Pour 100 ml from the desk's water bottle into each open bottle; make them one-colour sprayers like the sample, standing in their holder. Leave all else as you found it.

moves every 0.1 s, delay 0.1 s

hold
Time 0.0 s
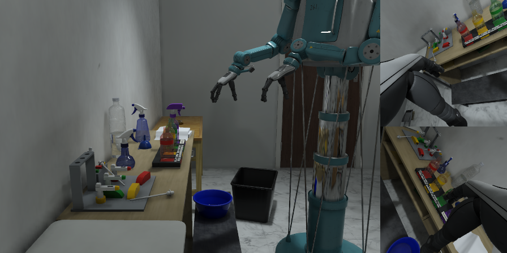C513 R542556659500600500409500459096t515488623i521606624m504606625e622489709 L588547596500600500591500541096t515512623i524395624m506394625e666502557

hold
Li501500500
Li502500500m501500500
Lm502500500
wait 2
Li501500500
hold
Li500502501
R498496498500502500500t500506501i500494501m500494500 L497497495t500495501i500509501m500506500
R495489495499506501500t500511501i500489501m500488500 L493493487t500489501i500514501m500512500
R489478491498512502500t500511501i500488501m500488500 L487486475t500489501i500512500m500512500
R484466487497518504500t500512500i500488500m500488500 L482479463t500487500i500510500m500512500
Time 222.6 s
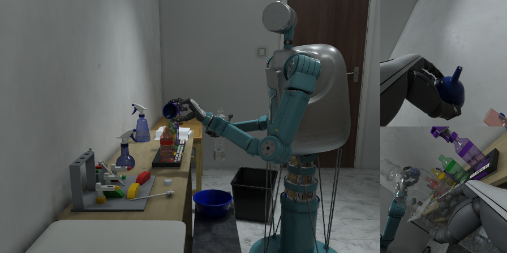C513 R539603672522493403402503478039t513516623i521575625m504567629e614588696 L481561595402518489520595476040t515492625i516418625m506455562e577588537

L503518469532498484500
L502521472532498483500
L502524475532498483500
L503528478532498484500
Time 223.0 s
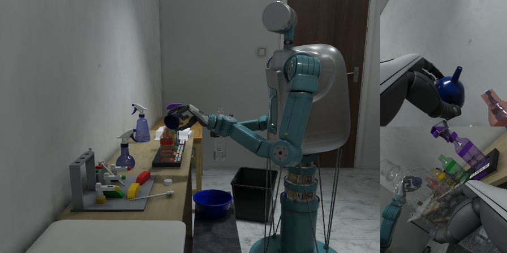C513 R539603672522493403402503478039t513516623i521575625m504567629e615588696 L483571584409542501542588522040t515492625i516418625m506455562e587591538

Rt502524496m500481493 L503531481533498484500e518503501
L503534483533498484500
L503537485532499483500
L503539487532499483500
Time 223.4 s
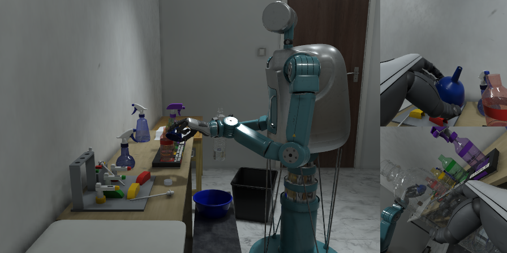C513 R539603672522493403402503478039t514516623i521575625m504566629e614588696 L485586577420556524557557559040t515492625i516418625m506455562e595592538

L503540489531499484500
L503539491528498485500e509500495
L502534493524499488500e505499493
L501531495518499491500t502489499e504499495
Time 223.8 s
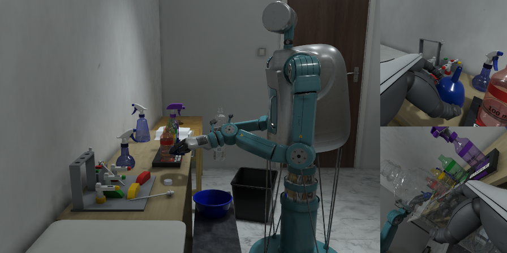C513 R539603672522493403402503478039t514516623i521575625m503566629e614588696 L486601574431555547563516576040t515492625i516418625m506455562e599592537

L501531496511499494500
L501530498506500497500e503500500
L501528500e500499497
L500522500500500499500e497499495
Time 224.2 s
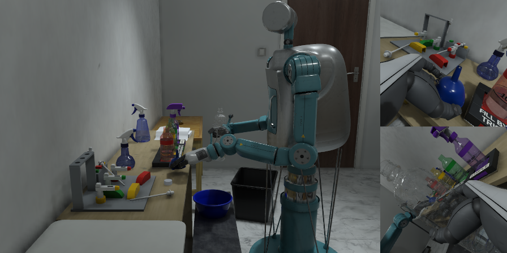C513 R539603672522493403402503478039t514516623i521575625m503566629e614588696 L487614574434553553564503577040t516491624i515418625m506455562e600591536

L500514500e498500498
L500508500t500494500i500505500
L500504500t500499500i500501500
Rt503524496 Lt500501500i500499500
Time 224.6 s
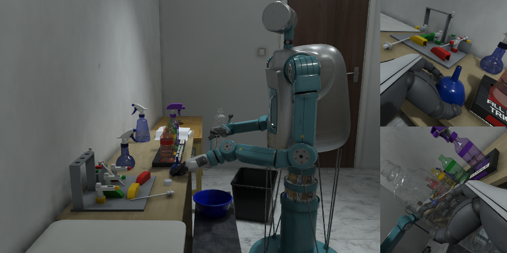C513 R539603672522493403402503478039t514516623i521575625m503566629e614588696 L487618573434554552564503577041t517492624i515417625m506455562e600591536

Lt500502500i500499500
Lt499502500i500498500
Lt499503500i500498500
Lt499508500i500491500m500501504
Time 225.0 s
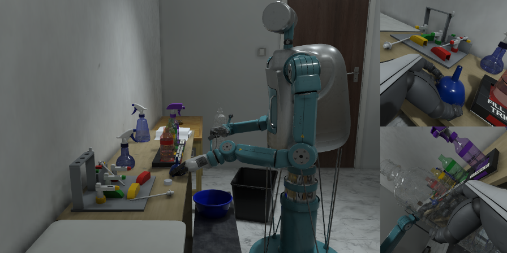C513 R539603672522493403402503478039t514516623i520575625m504566628e614588696 L487618573434554552564503577044t517494624i515414625m506455562e600591536

Lt498511500i500491500m500502507
Lt498510500m500501509
Lt497507499i500498500
Lm500499505
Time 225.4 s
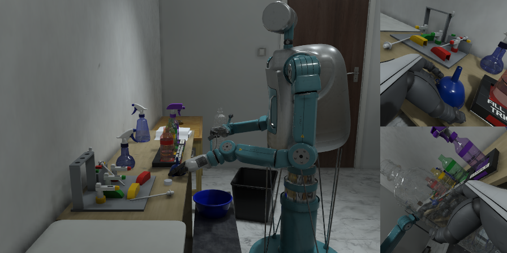C513 R539603672522493403402503478039t514516623i520575625m504566628e614588696 L487618573434554552564503577058t517505624i515406625m506457571e600591536

Lt497501499
hold
Lt497499500m500500501
hold
